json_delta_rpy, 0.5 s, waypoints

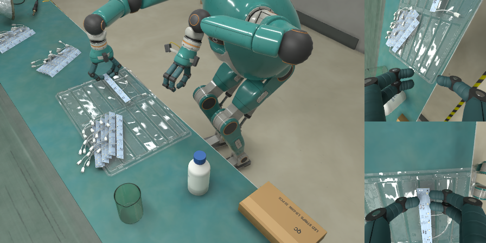R 623 -15 28, -3 0 -100, -99 -16 3, 16, tips 0 -19 129, 12 15 131, -12 15 131. L 468 288 136, 46 15 -87, -74 -47 -48, 39, tips 0 29 129, 12 -28 131, -12 -27 130. Camera 828 1095 861, -31 -64 -70, -90 44 0

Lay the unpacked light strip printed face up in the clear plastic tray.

{"right": {"position": {"x": 0.1, "y": 0.0, "z": -12.7}, "grip": 0.01, "thumb": {"thumb_x": 0.0, "thumb_y": 3.9, "thumb_z": -2.5}, "index": {"index_x": 0.0, "index_y": -2.7, "index_z": -1.1}, "middle": {"middle_x": 0.0, "middle_y": -2.6, "middle_z": -1.1}}, "left": {"position": {"x": -0.1, "y": 0.1, "z": 0.0}, "thumb": {"thumb_x": 0.0, "thumb_y": 0.3, "thumb_z": 0.0}, "index": {"index_x": 0.0, "index_y": 0.6, "index_z": -0.1}, "middle": {"middle_x": 0.0, "middle_y": -0.1, "middle_z": -0.1}}}
